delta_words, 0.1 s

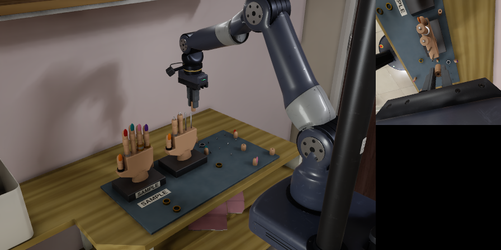R 5 506 1177, 0 100 1, -65 -1 76, 15. Base. Camera 745, -1 45 89, 100 3 0

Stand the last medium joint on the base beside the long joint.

R left 19 up 33 near 25 tipaway 0 close 15 B500500500
